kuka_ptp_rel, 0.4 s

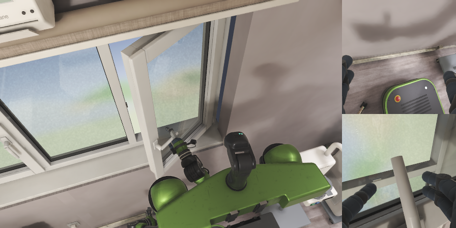R joints -65 11 137 -66 -58 -149, 446 122 1420, 89 20 -41, -40 -7 -91, 66, tips 0 -42 146, 12 41 147, -12 41 147. L joints 61 -11 70 41 -113 -5, 295 276 805, 54 -42 -73, -34 -90 27, 126, tips 0 75 145, 12 -74 147, -12 -74 147. Torso joints 792. Camera -248 267 2551, 58 -13 -80, -29 -96 -5

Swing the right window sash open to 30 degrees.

R: PTP_REL {A1 -8.13, A2 -8.42, A3 3.07, A4 -17.67, A5 -0.52, A6 11.64}
R: GRIP(66.0)
L: PTP_REL {A1 -0.04, A2 0.00, A3 0.00, A4 0.02, A5 0.03, A6 0.05}
